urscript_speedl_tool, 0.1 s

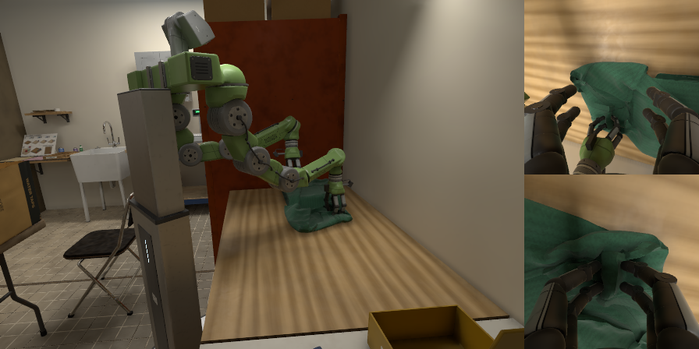R 319 499 1197, 1 100 0, 28 0 -96, 27, tips 19 -22 146, 18 21 146, -18 20 146, -18 -21 146. L 133 347 1237, 2 97 -26, -4 26 96, 100, tips 18 58 147, 18 -58 147, -18 -57 147, -18 58 147. Base. Camera 533, -1 25 97, 100 5 0

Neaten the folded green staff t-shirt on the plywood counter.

speedl(in_tool([0.000, 0.000, 0.000, 0.00, 0.00, 0.00]), a=5) # right
rq_move(181) # right
set_thumb([0.000, 0.000, 0.000]) # right
set_index([0.000, 0.012, 0.002]) # right
set_middle([0.000, 0.010, 0.002]) # right
set_ring([0.000, -0.013, 0.001]) # right
speedl(in_tool([0.000, 0.000, 0.000, 0.00, 0.00, 0.00]), a=5) # left
rq_move(53) # left
set_thumb([0.000, 0.000, 0.000]) # left
set_index([0.000, 0.000, 0.000]) # left
set_middle([0.000, 0.000, 0.000]) # left
set_ring([0.000, 0.000, 0.000]) # left
set_base([0.000, 0.000, 0.00])
